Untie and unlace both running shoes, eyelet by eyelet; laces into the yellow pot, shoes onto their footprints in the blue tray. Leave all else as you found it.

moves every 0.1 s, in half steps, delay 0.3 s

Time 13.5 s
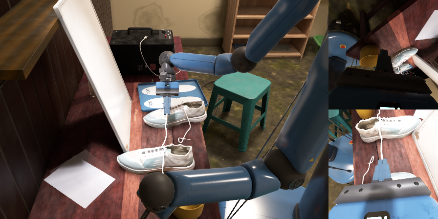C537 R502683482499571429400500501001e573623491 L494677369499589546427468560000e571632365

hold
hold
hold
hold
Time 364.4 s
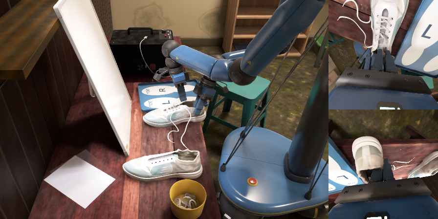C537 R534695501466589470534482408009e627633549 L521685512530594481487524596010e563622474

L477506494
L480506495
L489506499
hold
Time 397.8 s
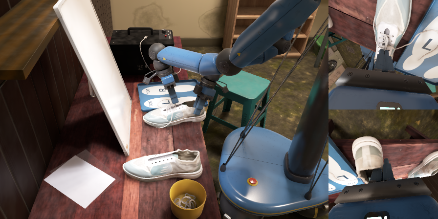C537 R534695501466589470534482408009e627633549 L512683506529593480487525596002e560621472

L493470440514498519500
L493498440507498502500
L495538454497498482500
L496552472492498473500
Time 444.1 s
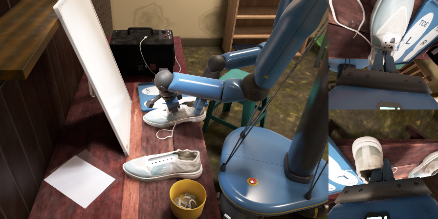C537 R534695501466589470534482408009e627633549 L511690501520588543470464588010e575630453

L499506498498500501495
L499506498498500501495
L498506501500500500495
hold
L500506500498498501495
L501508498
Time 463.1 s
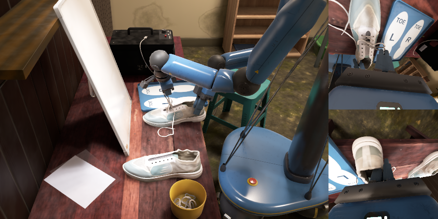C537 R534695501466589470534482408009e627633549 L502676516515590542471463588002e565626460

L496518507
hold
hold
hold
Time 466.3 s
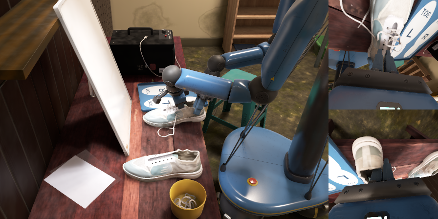C537 R534695501466589470534482408009e627633549 L517687502519588543469464588010e581631452

L478508496
L487506498
L496504499
hold
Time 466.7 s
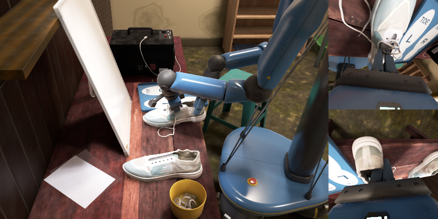C537 R534695501466589470534482408009e627633549 L512690501519588543469464588010e576630453

hold
L500504500500500500495
L500502500500500500495
L500502500500500500495
hold
L500502500
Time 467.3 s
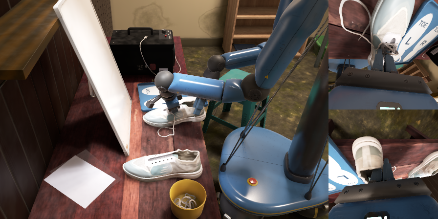C537 R534695501466589470534482408009e627633549 L511690501519588543469464588010e575630453

hold
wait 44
L501490502
L501466504
L492444515496500501500
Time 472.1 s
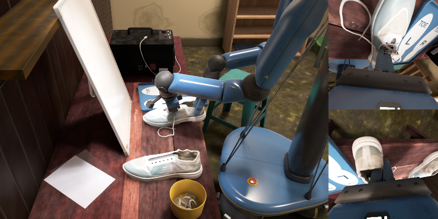C537 R534695501466589470534482408009e627633549 L511690501519588543469464588002e576630453

L477428534490502503500
L468420547487504506500
L465420550487502506500
L464420548487502504500
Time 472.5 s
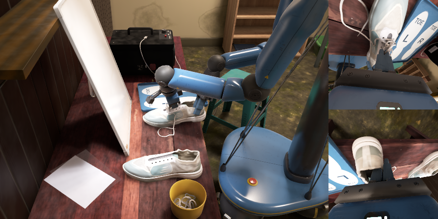C537 R534695501466589470534482408009e627633549 L509679505518590540470466589002e573629455

L464422548487502504500
L471432542489502505500
L478450531493502504500
L490468509497500505500
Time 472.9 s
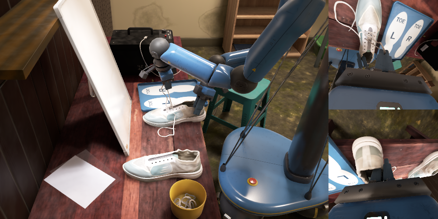C537 R534695501466589470534482408009e627633549 L501661516515594530473475593002e562624464

L504484478500498508500
L517494451504498513500
L525494430505496517500
L526498417503496516500
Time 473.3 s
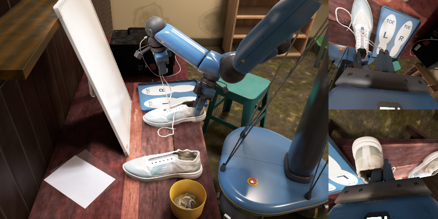C537 R534695501466589470534482408009e627633549 L498653517510596527474477594002e560622466

L520508411498498513500
L509524408494500508500
L495538412490502501500
L485550419486504494500
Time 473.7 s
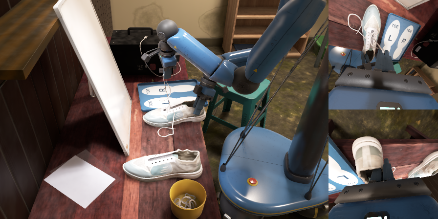C537 R534695501466589470534482408009e627633549 L503653502499596529475472593002e573629456

L481562426485504486500
L482570439487504485500
L484578451488504489500
L487586464492502494500
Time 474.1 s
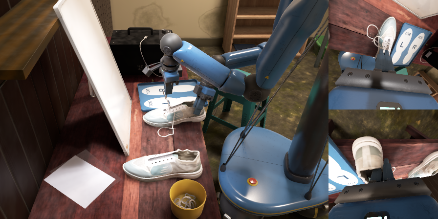C537 R534695501466589470534482408009e627633549 L501664481502598520476481595002e574630452

L493590475494500500500
L494592481494500502500
L496590485497502503500
L496574487497502503500
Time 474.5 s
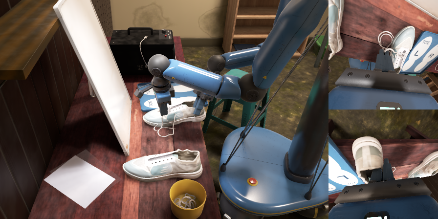C537 R534695501466589470534482408009e627633549 L499680473509599514477488597002e572629451

L497554490
L496532495
L499514498
hold
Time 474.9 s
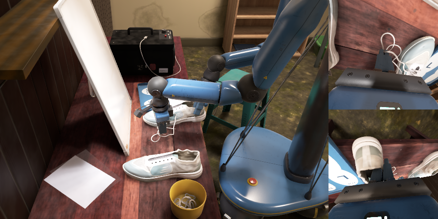C537 R534695501466589470534482408009e627633549 L498700470508599511478491597002e571629451

hold
hold
L500500500498500501508
hold
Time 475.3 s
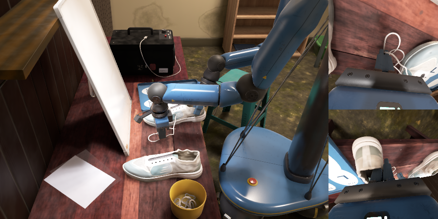C537 R534695501466589470534482408009e627633549 L498701470507599511478491597002e571629451

hold
hold
hold
hold
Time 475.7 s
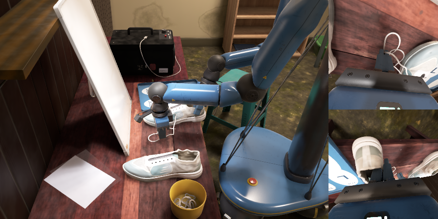C537 R534695501466589470534482408009e627633549 L498701470507599510478491597010e571629451

L502488499
L506464498498500499500
L508438498497500497500
L510416499494502495500
L517416514491502492500
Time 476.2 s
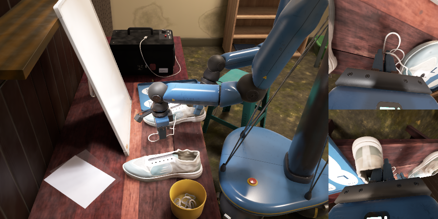C537 R534695501466589470534482408009e627633549 L498699469507599510478492597010e572629451

L524436541486502487500
L530462566483504486500
L531488585483506490500
L531502593486506494500
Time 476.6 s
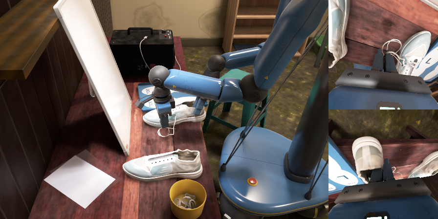C537 R534695501466589470534482408009e627633549 L502682472511599504479498598010e572629453

L534506596488504495500
L534506596491504496500
L534504596490504495500
L525510580488502489500
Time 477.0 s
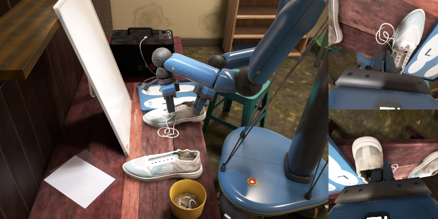C537 R534695501466589470534482408009e627633549 L509680490518598491483512598010e569627461

L514522548484502480500
L504528522483502478500
L500530508486500481500
L491526498492500488500
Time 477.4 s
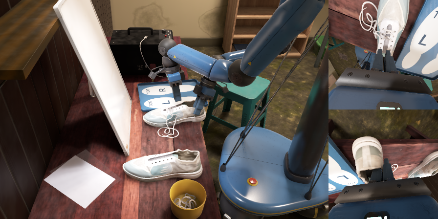C537 R534695501466589470534482408009e627633549 L515682509524595481487523597010e563622473

L479518494
L473514493
L469510494
L476508495
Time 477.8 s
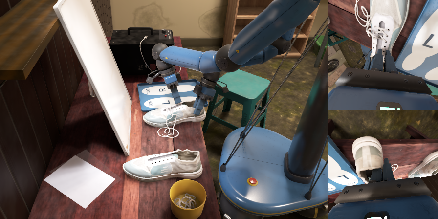C537 R534695501466589470534482408009e627633549 L513688510535589472491533594010e554615480

L489508497
L498506499
hold
hold
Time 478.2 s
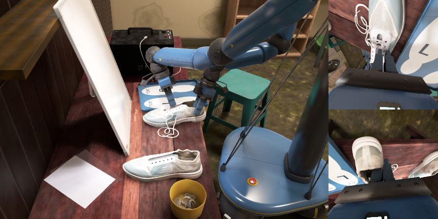C537 R534695501466589470534482408009e627633549 L509690509535589473491532594010e549611481

L498504501500500500490
hold
L499504498
hold
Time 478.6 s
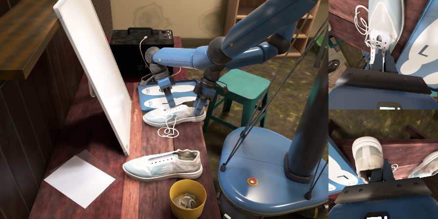C537 R534695501466589470534482408009e627633549 L509690509535589473491533594010e549610482

L502498491
L503484480
L501478468
L500484463
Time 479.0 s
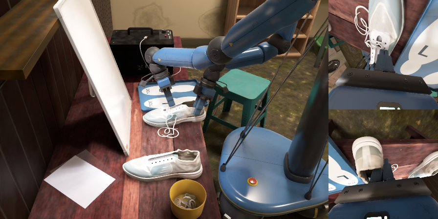C537 R534695501466589470534482408009e627633549 L509690509535590473491532594000e549611481

L499492469
L500498485
hold
L500500500
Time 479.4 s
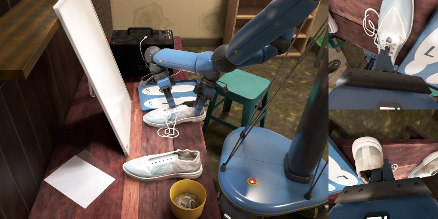C537 R534695501466589470535482408009e627633549 L509687502535590473490532594000e553616475

hold
hold
hold
hold
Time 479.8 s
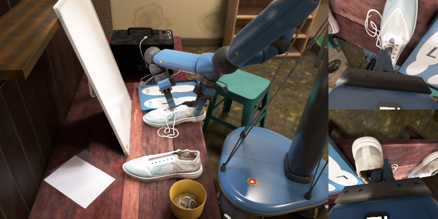C537 R534695501466589469535482408009e627633549 L509687501535590473491532594000e553616475

hold
L500500500500500500510
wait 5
L500496500501500502500
L500488500504500507500
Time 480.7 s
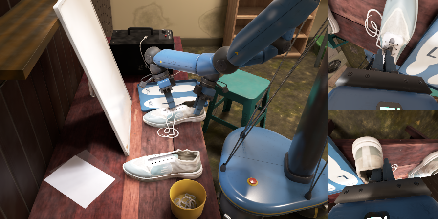C537 R534695501466589469534482408009e627633549 L509687501535590473491532594010e553616475

L505482503508500512500
L512480513513500517500
L522486527510500514500
L531502543499500498500
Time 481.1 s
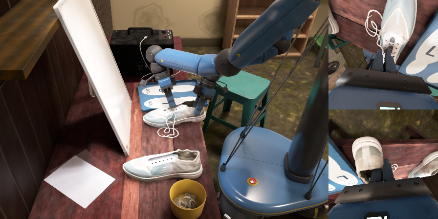C537 R534695501466589470534482408009e627633549 L509684502529593477488527595010e558620473

L530518545492500486500
L515526529489500482500
L498526507490500486500
L482520497
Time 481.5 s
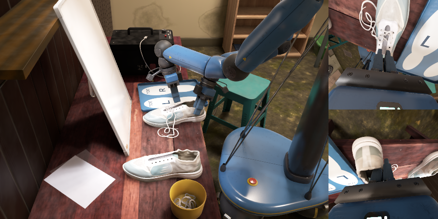C537 R534695501466589470534482408009e627633549 L515684510529593477489528595010e561620475

L471514494
L469510492
L474508495
L487506498
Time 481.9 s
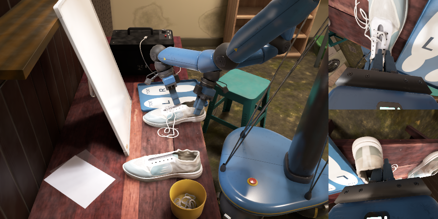C537 R534695501466589470534482408009e627633549 L512689510535590472491533594010e553614480

L496504499
hold
hold
L500502500500500500490
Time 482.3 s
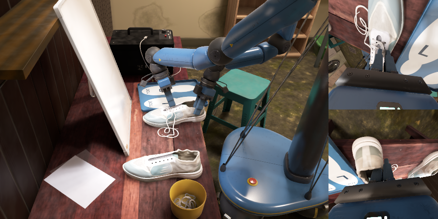C537 R534695501466589470534482408009e627633549 L509690509535590473491532594010e549611481

hold
hold
hold
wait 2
L500498494
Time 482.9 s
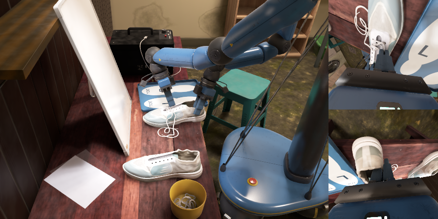C537 R534695501466589470534482408009e627633549 L509690509535590473490532594001e549611481

L497486484
L491478469
L484484451
L479494442
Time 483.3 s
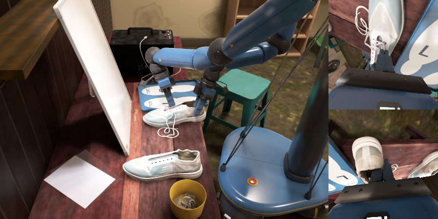C537 R534695501466589470534482408009e627633549 L508689508535590473490532594001e550612480

L480498452
L487498468
L494498485
hold
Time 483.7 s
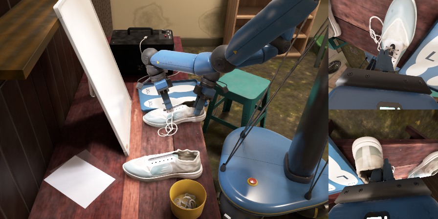C537 R534695501466589470535482408009e627633549 L504687497535590473490532594001e551615474

hold
L500500500
L500500500500500500518
hold
hold
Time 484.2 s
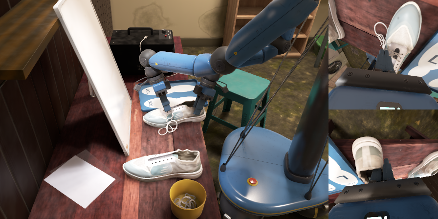C537 R534695501466589470535482408009e627633549 L504687495535590473491532594001e551616473

hold
hold
hold
L500496500501500502500
L501484498503500503500
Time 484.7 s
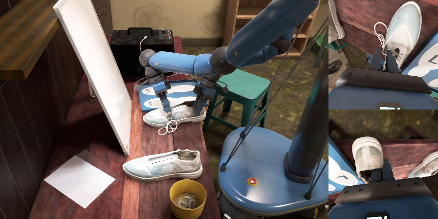C537 R534695501466589469535482408009e627633549 L504687495535590473491532594019e551616473

L501476498505500509500
L499476498509500518500
L506480505512502521500
L521484521511502518500
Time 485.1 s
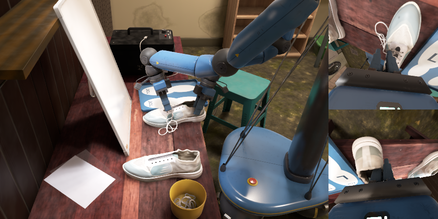C537 R534695501466589469535482408009e627633549 L504683495531591475489530595019e554618471

L533490542509500510500
L542502559504498501500
L543510562500498494500
L533510551498500492500
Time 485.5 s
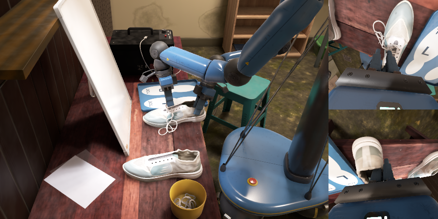C537 R534695501466589470534482408009e627633549 L509680501519597483487520597019e564624467

L522508531498500494500
L510504514
hold
L500500500499500498500
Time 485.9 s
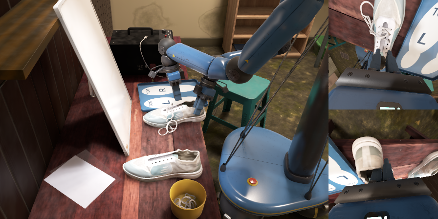C537 R534695501466589469534482408009e627633549 L516682510523596482487522597019e565623472

hold
hold
L498510499496500495491
L498522499490500488500
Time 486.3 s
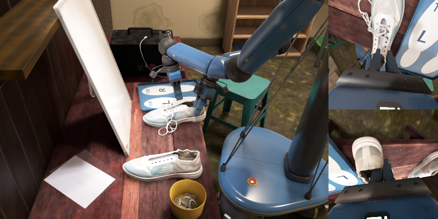C537 R534695501466589469534482408009e627633549 L516682511524595482487522597019e565623472

L496528499487500485500
L494526500489500484500
L484520496493500490500
L476512495
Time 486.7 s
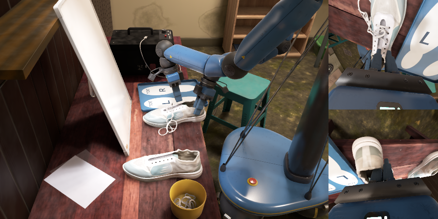C537 R534695501466589470534482408009e627633549 L516686511531592476489529595009e559619476

L471508494
L471508494
L482508497
L494506500
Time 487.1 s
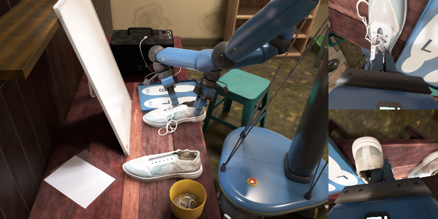C537 R534695501466589470534482408009e627633549 L510690510535590473490532594009e552613480

hold
hold
L500502500500500500491
hold
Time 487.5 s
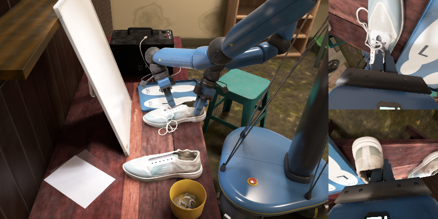C537 R534695501466589470534482408009e627633549 L509690509535590473490532594009e549611481

hold
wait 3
L499498498
L501482489
L500464479503500503500
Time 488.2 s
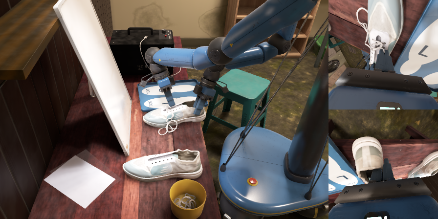C537 R534695501466589470535482408009e627633549 L509690509535590473490532594001e549611481

L498462473510498512500
L496464472514498519500
L495464470517500524500
L495462468519500528500
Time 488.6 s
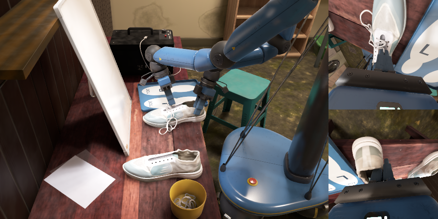C537 R534695501466589469535482408009e627633549 L508684506531592476488528595001e555617475

L494454458519500528500
L494454450516500525500
L493490446508498506500
L493532446500496485500
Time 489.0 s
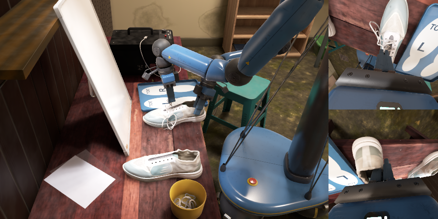C537 R534695501466589469534482408009e627633549 L508677499514598488484514598001e569627463

L493552456495496474500
L495552468492498471500
L496540480493500477500
L499526488496500485500
